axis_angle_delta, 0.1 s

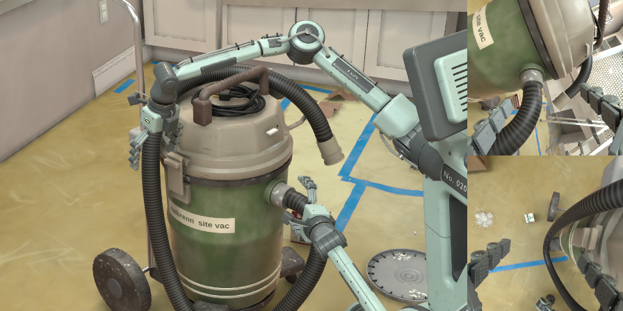R 603 -574 665, 11 -23 -97, -91 -42 0, 116. L 262 -437 539, -17 -98 -11, -18 -8 98, 116. Camera 1032 970 1529, -34 -81 -47, -92 39 0

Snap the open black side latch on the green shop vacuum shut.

done
